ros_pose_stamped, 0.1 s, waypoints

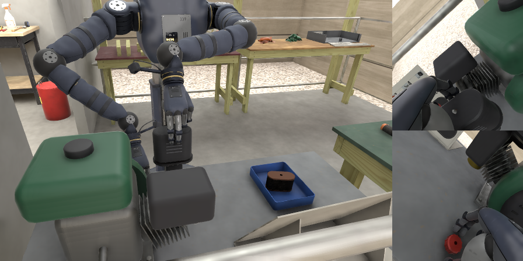R 453 -238 20, 0 1 -100, 100 5 0, 46, tips 15 16 125, 23 77 126, 7 77 125, -10 40 66, -22 39 60. L 597 -164 279, 0 1 -100, -99 13 0, 53, tips 15 -12 124, 24 -80 126, 7 -80 125, -10 -43 56, -22 -42 51. Base. Camera 1202 -332 633, -82 32 -48, 36 93 2
right_pose: {position: {x: 0.4534, y: -0.2381, z: 0.0203}, orientation: {x: -0.689, y: -0.725, z: -0.003, w: 0.003}}
right_gripper: {position: 0.0460}
right_thumb: {thumb_x: 0.0148, thumb_y: 0.0161, thumb_z: 0.1248}
right_index: {index_x: 0.0234, index_y: 0.0768, index_z: 0.1257}
right_middle: {middle_x: 0.0066, middle_y: 0.0774, middle_z: 0.1252}
right_ring: {ring_x: -0.0100, ring_y: 0.0398, ring_z: 0.0662}
right_little: {little_x: -0.0216, little_y: 0.0394, little_z: 0.0598}
left_pose: {position: {x: 0.5972, y: -0.1642, z: 0.2786}, orientation: {x: -0.660, y: 0.751, z: 0.002, w: 0.005}}
left_gripper: {position: 0.0531}
left_thumb: {thumb_x: 0.0151, thumb_y: -0.0120, thumb_z: 0.1244}
left_index: {index_x: 0.0241, index_y: -0.0800, index_z: 0.1257}
left_middle: {middle_x: 0.0065, middle_y: -0.0802, middle_z: 0.1253}
left_ring: {ring_x: -0.0104, ring_y: -0.0432, ring_z: 0.0560}
left_little: {little_x: -0.0223, little_y: -0.0416, little_z: 0.0506}
base: {forward: 0.0000, left: 0.0000, turn_left: 0.000}

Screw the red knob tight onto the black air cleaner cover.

right_pose: {position: {x: 0.4537, y: -0.2376, z: 0.0154}, orientation: {x: -0.690, y: -0.724, z: -0.001, w: -0.001}}
right_gripper: {position: 0.0456}
right_thumb: {thumb_x: 0.0150, thumb_y: 0.0166, thumb_z: 0.1249}
right_index: {index_x: 0.0233, index_y: 0.0759, index_z: 0.1252}
right_middle: {middle_x: 0.0066, middle_y: 0.0769, middle_z: 0.1256}
right_ring: {ring_x: -0.0101, ring_y: 0.0401, ring_z: 0.0656}
right_little: {little_x: -0.0217, little_y: 0.0395, little_z: 0.0591}
left_pose: {position: {x: 0.5975, y: -0.1647, z: 0.2760}, orientation: {x: -0.659, y: 0.752, z: 0.001, w: 0.005}}
left_gripper: {position: 0.0378}
left_thumb: {thumb_x: 0.0167, thumb_y: -0.0335, thumb_z: 0.1214}
left_index: {index_x: 0.0231, index_y: -0.0691, index_z: 0.1245}
left_middle: {middle_x: 0.0061, middle_y: -0.0692, middle_z: 0.1224}
left_ring: {ring_x: -0.0106, ring_y: -0.0434, ring_z: 0.0559}
left_little: {little_x: -0.0220, little_y: -0.0416, little_z: 0.0505}
base: {forward: -0.0002, left: 0.0000, turn_left: 0.001}
